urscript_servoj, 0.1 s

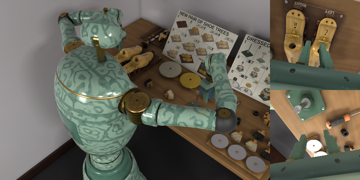R joints 108 62 -91 112 -124 119 -72, 446 -305 1024, -2 -3 -100, 99 -13 -1, 41. L joints 100 75 -81 129 139 -121 102, 374 319 1021, 0 0 -100, -10 99 0, 21. Torso joints 298. Base. Camera -345 -805 1982, 41 57 -71, 77 -63 -6
servoj([1.8861, 1.0779, -1.5898, 1.9633, -2.1692, 2.0853, -1.2596]) # right
rq_move(160) # right
servoj([1.7529, 1.3069, -1.4095, 2.2503, 2.4188, -2.1115, 1.7787]) # left
rq_move(206) # left
set_torso([0.298])
set_base([0.000, 0.000, 0.0000])

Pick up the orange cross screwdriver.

servoj([1.8084, 1.0496, -1.5706, 1.8620, -2.2087, 2.0472, -1.0170]) # right
rq_move(151) # right
set_base([0.000, 0.000, 0.0001])
